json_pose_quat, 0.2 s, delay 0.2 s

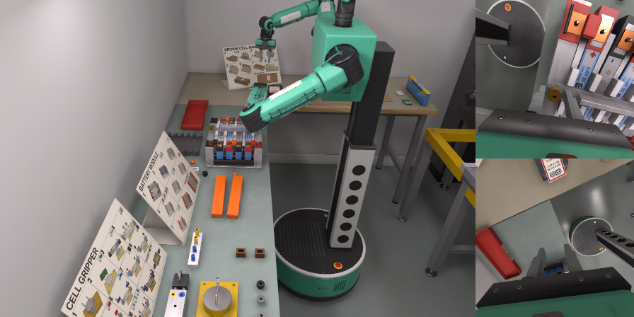R 354 -505 350, -1 0 -100, -98 21 1, 37. L 389 -65 139, 0 0 -100, 100 9 0, 36. Base. Camera 446 1632 1056, 2 -84 -55, -100 -4 1
{"right": {"position": [0.354, -0.505, 0.350], "rotation": [0.004, 0.628, -0.778, 0.000], "gripper": 0.037}, "left": {"position": [0.389, -0.065, 0.139], "rotation": [0.001, 0.674, 0.739, 0.000], "gripper": 0.036}, "base": [0.000, 0.000, 0.000]}

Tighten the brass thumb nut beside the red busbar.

{"right": {"rotation": [0.005, 0.628, -0.778, 0.000]}, "left": {"rotation": [-0.001, 0.283, 0.959, 0.001]}}
